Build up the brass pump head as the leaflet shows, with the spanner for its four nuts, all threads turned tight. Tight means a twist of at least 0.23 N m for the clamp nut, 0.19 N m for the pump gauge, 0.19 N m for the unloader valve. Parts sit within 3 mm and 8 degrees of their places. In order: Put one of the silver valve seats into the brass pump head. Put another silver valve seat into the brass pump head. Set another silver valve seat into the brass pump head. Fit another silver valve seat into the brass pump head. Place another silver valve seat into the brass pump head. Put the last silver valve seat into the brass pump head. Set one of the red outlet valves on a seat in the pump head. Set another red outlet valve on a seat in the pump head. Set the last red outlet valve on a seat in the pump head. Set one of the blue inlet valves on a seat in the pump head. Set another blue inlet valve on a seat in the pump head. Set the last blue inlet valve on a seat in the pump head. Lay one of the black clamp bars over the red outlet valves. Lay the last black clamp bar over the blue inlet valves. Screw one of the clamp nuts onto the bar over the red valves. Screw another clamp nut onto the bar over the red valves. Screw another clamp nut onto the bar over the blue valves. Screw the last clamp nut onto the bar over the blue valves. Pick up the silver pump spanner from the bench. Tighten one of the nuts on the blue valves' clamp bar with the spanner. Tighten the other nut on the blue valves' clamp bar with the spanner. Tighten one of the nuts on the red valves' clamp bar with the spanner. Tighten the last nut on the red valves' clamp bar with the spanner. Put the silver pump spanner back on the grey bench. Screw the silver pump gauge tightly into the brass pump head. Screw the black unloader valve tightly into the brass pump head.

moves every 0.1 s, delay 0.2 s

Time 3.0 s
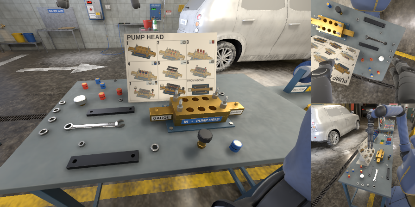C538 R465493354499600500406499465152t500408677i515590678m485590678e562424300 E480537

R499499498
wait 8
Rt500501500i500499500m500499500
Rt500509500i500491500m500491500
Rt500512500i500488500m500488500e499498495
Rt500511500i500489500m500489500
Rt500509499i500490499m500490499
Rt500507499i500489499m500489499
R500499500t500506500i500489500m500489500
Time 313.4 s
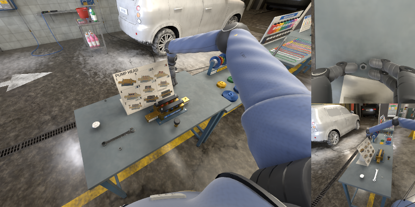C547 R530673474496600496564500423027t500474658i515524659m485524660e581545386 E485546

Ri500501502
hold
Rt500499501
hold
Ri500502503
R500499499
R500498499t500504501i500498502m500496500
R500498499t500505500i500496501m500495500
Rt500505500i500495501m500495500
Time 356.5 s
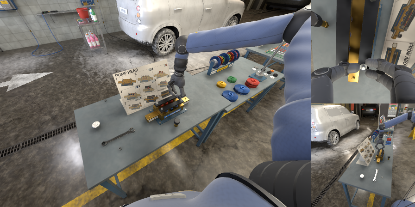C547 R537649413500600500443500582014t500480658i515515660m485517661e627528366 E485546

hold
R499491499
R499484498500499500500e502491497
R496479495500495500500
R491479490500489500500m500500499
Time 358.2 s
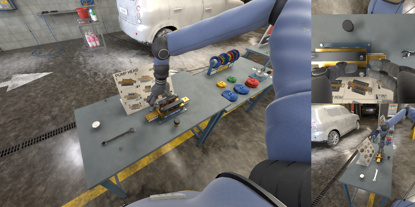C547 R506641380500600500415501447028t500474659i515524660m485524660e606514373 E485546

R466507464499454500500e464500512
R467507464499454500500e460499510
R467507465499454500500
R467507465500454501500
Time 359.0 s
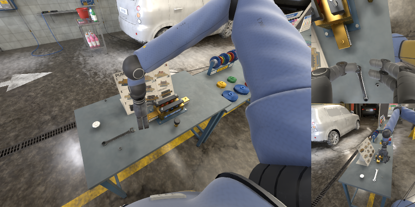C547 R479648352500600500533500405028t500474659i515524660m485524660e571512381 E485546

R467509464499454500500e452504501
R467509464499454500500e451504499
R467509465500454501500e451504497
R468510466500456501500e452505495
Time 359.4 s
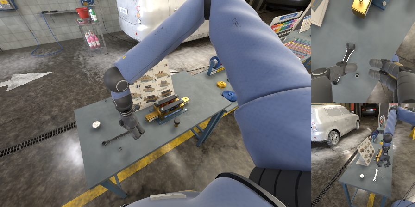C547 R465652337501600500584500446028t500474659i515524660m485524660e549512382 E485546

R472509470500462500500
R477509475500468500500
R483508483500477501500
R490508488500485501500
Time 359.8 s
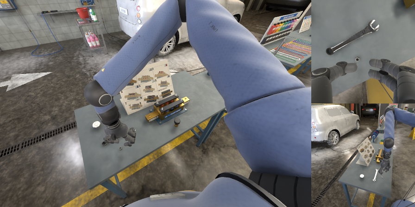C547 R453656324501600501600499503028t500474659i515524660m485524660e527513380 E485546

R495504494500493500500
hold
hold
hold
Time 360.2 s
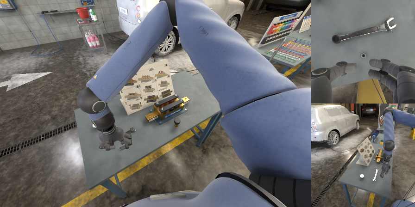C547 R449659320500600501597499522028t500474659i515524660m485524660e519515378 E485546

hold
R499506502500501500500
R498513505500502500500
R498520507500503500500
R498523507500503501500e501519505
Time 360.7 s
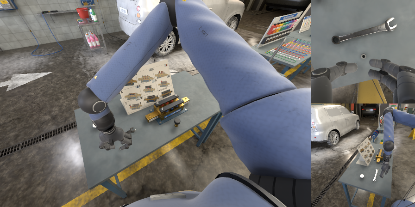C547 R449661321500600500598500521028t500474659i515524660m485524660e519516379 E485546

R499523504500503501500
R499519501
R499515499
R499509499
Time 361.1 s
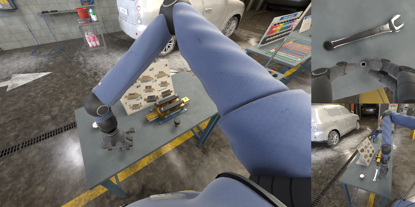C547 R449671324500600500599500517028t500474659i515524660m485524660e518524380 E485546

R500504498
R500501498
hold
hold
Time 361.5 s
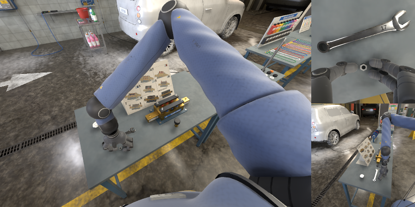C547 R449674324499600500599501517027t500474659i515524660m485524660e518528381 E485546

Ri500501501
Rt500499500m500501501
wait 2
R500499499
R500498499t500504500i500497501m500497501
R501498498t500505500i500495500m500495500
R500498498t500505500i500495500m500495500
Rt500504500i500495500m500495500
Ri500495500m500495500
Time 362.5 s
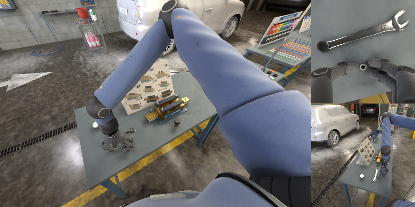C547 R449674324499600500599501517021t500477658i515521660m485521660e518527381 E485546

Rt500503500i500495500m500495500
Rt500503500i500495500m500495500
Rt500504500i500495500m500495500
Rt500504500i500495500m500495500
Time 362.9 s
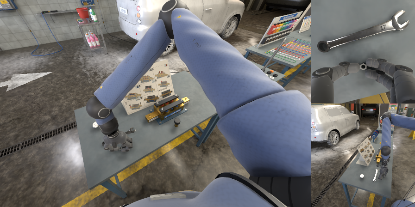C547 R449673324499600500599501517012t500481659i515516660m485516660e518527381 E485546

Rt500504500i500495500m500495500
Rt500501500i500495500m500495500
Rt500500499i500499499m500499499
Rt500502498i500498498m500498498
Rt500503498
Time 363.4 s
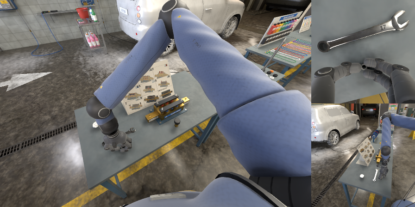C547 R449673324499600500599501517004t500484659i515511661m485511661e518527381 E485546

Rt500505498i500497498m500497498
Ri500496498
Rt500505498m500496498
hold
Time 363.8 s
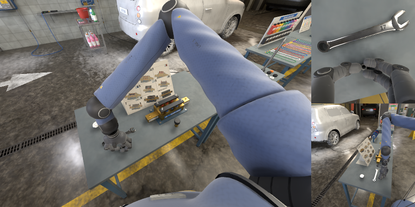C547 R449673324499600500599501517004t500484658i515510660m485510660e518527381 E485546

hold
hold
R500495499
R500489499
R499486499
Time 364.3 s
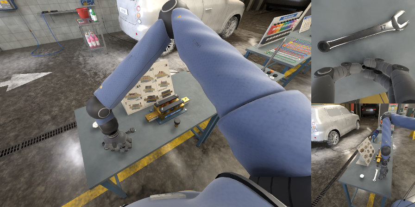C547 R449673324499600500599501517003t500485658i515510660m485510660e518527381 E485546

R499486499500500499500
R499486500500500496500
R499486500501499494500
R502487502502498493500
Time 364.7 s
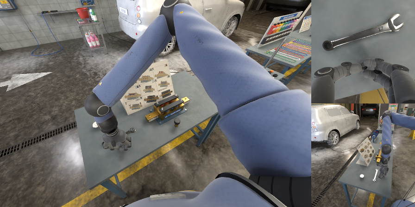C547 R449669324500600500599500517003t500485658i515511660m485510660e519524381 E485546

R507488506502497492500e489482492
R516486514502494493500e502480495
R525484522501491495500e519479499
R534483530501488496500e534478503
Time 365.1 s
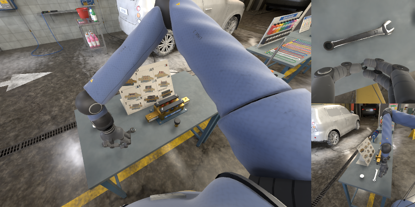C547 R451664325509600502598491519003t500485658i515511660m485510660e514517377 E485546

R539482534501487497500e542477503
R541482536501486498500e549477503
R541482536500485499500e554478501
R541483536500485499500
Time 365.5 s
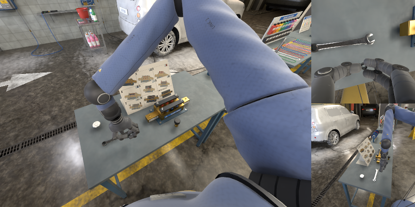C547 R464657337514599505593485534003t500485658i515511660m485510660e526507378 E485546

R541483537501485499500
R542483536501485499500
R542483536501485499500e559486494
R541484537501486499500e557485491
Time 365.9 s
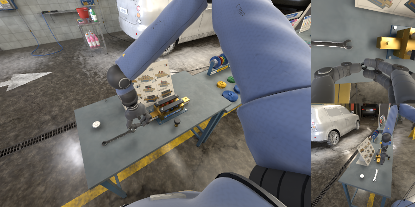C547 R481650353513599508583485553003t500485658i515511660m485510660e549498378 E485546

R541485536501486499500e558491490
R537488533501486499500e563508495
R533490529501488499500e557516496
R525495523501491499500e541513497
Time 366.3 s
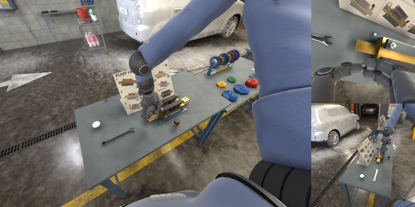C547 R498644369511599511570484570003t500485658i515511660m485510660e573493374 E485546

R517499516501494499500e528515499
R507504507e518520504
R502508501501499499500e511522506
R499506499
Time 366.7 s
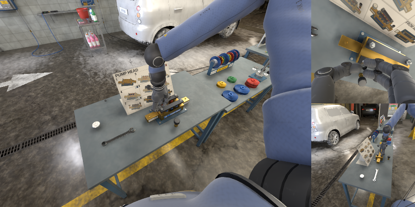C547 R509642379510599513560484579003t500485658i515510660m485510660e591499372 E485546

hold
hold
R500498498
hold
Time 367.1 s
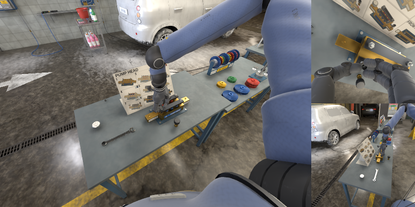C547 R510644380510598514559483579003t500485658i515510660m485510660e593504374 E485546

hold
hold
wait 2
R499500498
R498501498
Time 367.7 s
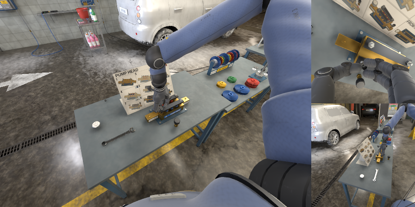C547 R511644380510598514559483579003t500485658i515510660m485510660e593503374 E485546

R498501498
R499501499
R499501499
R499501499
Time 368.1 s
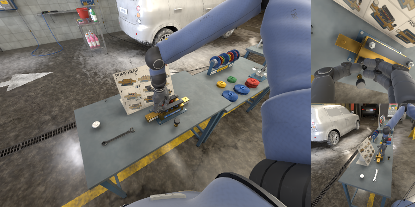C547 R510645379510598514559482579003t500485658i515510660m485510660e592504374 E485546

hold
hold
Rt500503498i500497498m500497498
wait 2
R500501499496500503500
R500503500492500506500
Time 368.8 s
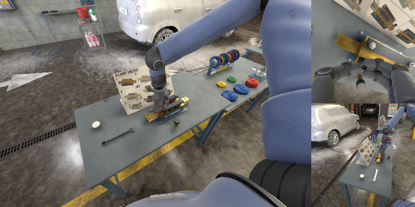C547 R510646380510598514559482579003t500485658i515510660m485510660e592505375 E485546

R501505500490500508500
R501504500491500507500
R499502500494500505500
R499501499498502502500t500504499
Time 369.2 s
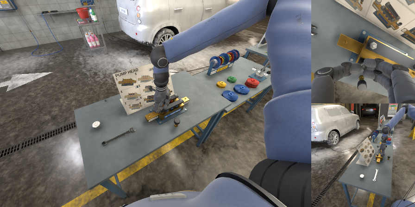C547 R510647380504600505559494580003t500485658i515510660m485510660e601509373 E485546

R498501499500514500500t500505498i500496499m500497499
R498501499500528500500m500496499e502506501
R498501499500541500500i500496498
R499501499500547500500
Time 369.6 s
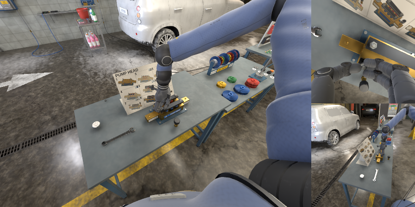C547 R510648380500600500565500576003t500485658i515510660m485510659e606511373 E485546

R499501499500550500500e505510501
R499501499500551499500
R499501499500551499500
R499501499500551500500e504511501
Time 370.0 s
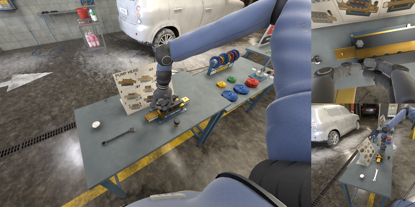C547 R510648380499600500597501523003t500485658i515510660m485510660e607514373 E485546

R499501499500550500500
R499501499500550500500
R499501499500551499500e502510502
R499501499500551499500
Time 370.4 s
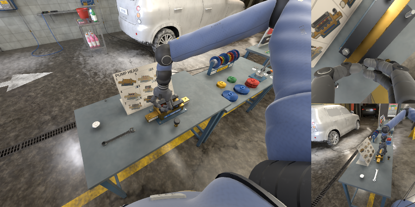C547 R510648380499600500588500453003t500485658i515510660m485510660e608517373 E485546

R499501499500551500500e503507500
R499501499500551500500
R500501499500551500500
R499501499500550499500e504511502
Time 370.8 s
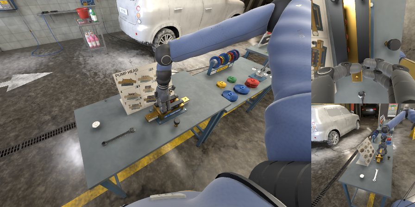C547 R510648380499600500536500407003t500485658i515510660m485510660e610520373 E485546

R499501499500550499500
R499501499500551499500e503508501
R499501498500551500500
R499501498500551500500e504508500
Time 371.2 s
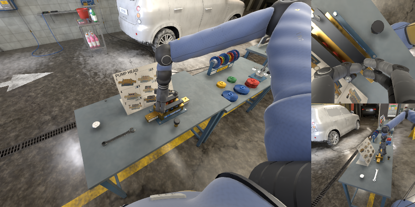C547 R511648380500600500466500406003t500485658i515510660m485510660e611524374 E485546

R499501498500551500500
R499501498500550499500
R499501498500550500500e502509500
R499501498500551500500
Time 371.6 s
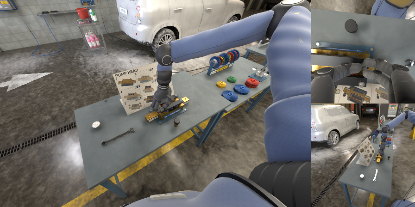C547 R511648380499600500412499453003t500485658i515510660m485510660e612526374 E485546

R499501498500551500500e502508500
R499501498500551500500
R498501498500551500500e503507500
R498501498500550500500
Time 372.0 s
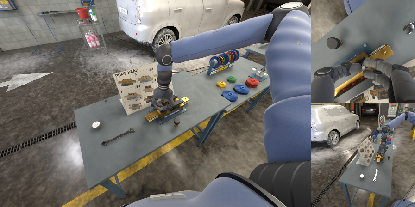C547 R511648380499600500402500522003t500485658i515510660m485510660e613528374 E485546

R498501498500547500500e498496500
R498501498500542500500m500496498e495490500
R498501499500529500500t500502499i500498499m500498499
R499501499500513500500t500499500i500501500m500500501
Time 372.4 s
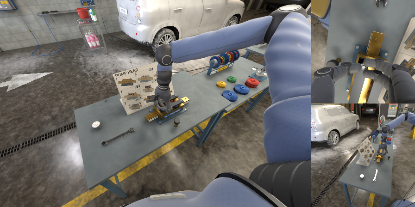C547 R511648380499600500440500580003t500485658i515510660m485510660e613529374 E485546

Rt500498500i500502500m500502500
Rt500497500i500504500m500504500
Rt500496501i500505500m500505500
Rt500496500
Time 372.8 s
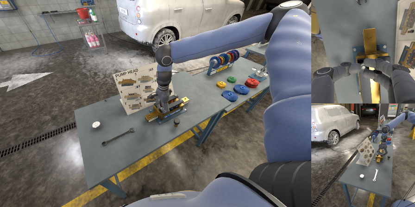C547 R511649380500600500462500593004t500484657i515511660m485510660e612527374 E485546

R499498498t500497500
Rt500501500i500503500m500503500
hold
hold
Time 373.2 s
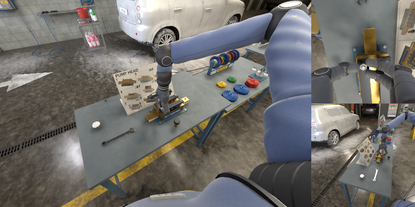C547 R511649380500600500462500592013t500479658i515515660m485515660e612528374 E485546

R499499499500498500500
R499498499500486500500e500498499
R500496499500472500500t500500501
R500496499500460500500e501494498
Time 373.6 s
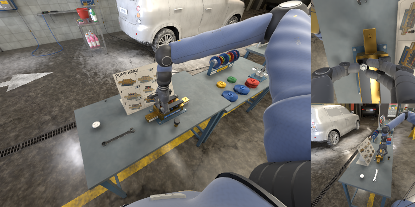C547 R511649380500600500461500592013t500481658i515517660m485517660e612528374 E485546

R500497499500454500500e500493498
R499498500500451500500
R499498500501450500500
R499498499501450500500e499495499
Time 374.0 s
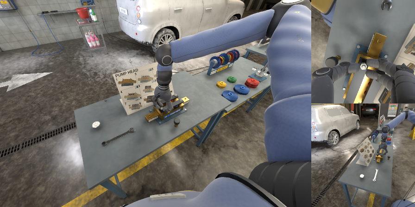C547 R511648380499600500421500561014t500481659i515518660m485517660e611524373 E485546

R500498499500450500500
R499498499500450500500
R499499499500451500500e498494499
R499499499501451500500
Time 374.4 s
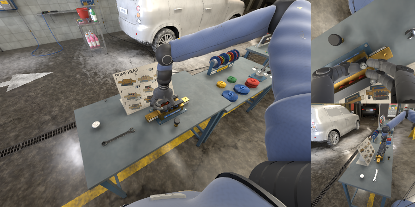C547 R511647380499600500400499494014t500481659i515518660m485517660e611522373 E485546

R499498500501450500500
R499499499500450500500e497496500
R499498499500450500500
R498498499501450500500e497493499
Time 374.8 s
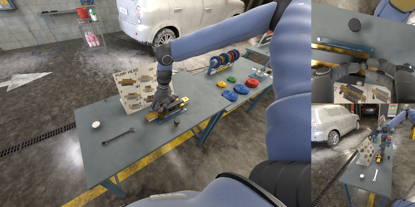C547 R511647380499600500429500430014t500481659i515518660m485517660e610519373 E485546

R499499499501451500500
R498498499501451500500e497494499
R498498499500450500500
R499498498500450500500e497493499
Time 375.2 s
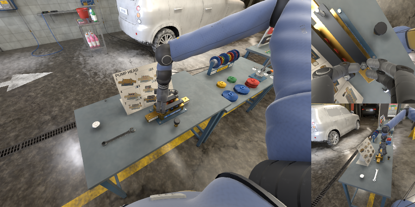C547 R511647380500600500492500400014t500481659i515518660m485517660e608516373 E485546

R499499498500450500500
R499498498501450500500
R499499498501450500500e498494499
R499498498500451500500
